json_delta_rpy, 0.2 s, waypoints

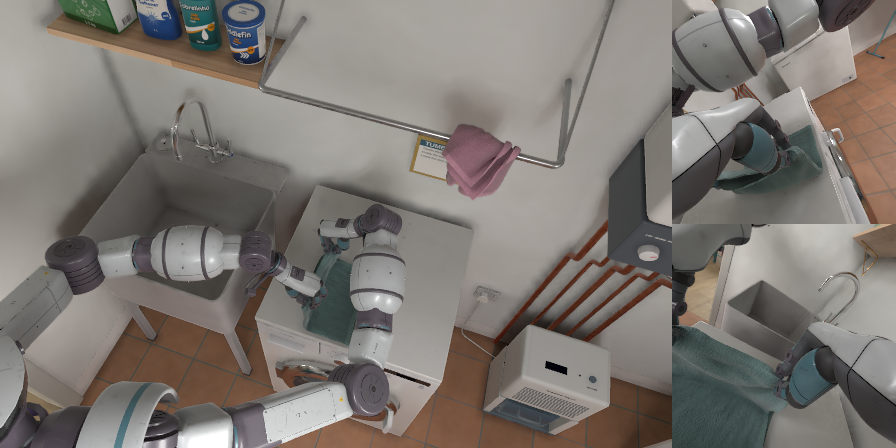R 688 -509 979, 5 12 -99, 38 92 13, 0, tips 23 40 153, 34 58 154, 6 58 153. L 499 -453 983, -1 -10 -100, 11 99 -10, 0, tips 22 -51 154, 31 -71 155, 6 -70 154. Camera -98 -508 2265, 56 -1 -83, 3 -100 4

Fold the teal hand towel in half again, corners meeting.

{"right": {"position": {"x": -12.4, "y": -37.2, "z": -8.0}, "rotation": {"roll": -0.1, "pitch": 0.1, "yaw": 0.0}, "thumb": {"thumb_x": 1.0, "thumb_y": 24.1, "thumb_z": -8.3}, "index": {"index_x": -5.3, "index_y": -13.7, "index_z": -6.6}, "middle": {"middle_x": 0.7, "middle_y": -6.3, "middle_z": -3.1}}, "left": {"position": {"x": -12.0, "y": -36.6, "z": -7.9}, "rotation": {"roll": -2.5, "pitch": 0.3, "yaw": 1.5}, "thumb": {"thumb_x": 2.3, "thumb_y": -26.9, "thumb_z": -11.3}, "index": {"index_x": -1.5, "index_y": 19.0, "index_z": -8.0}, "middle": {"middle_x": 1.0, "middle_y": 7.6, "middle_z": -3.2}}}
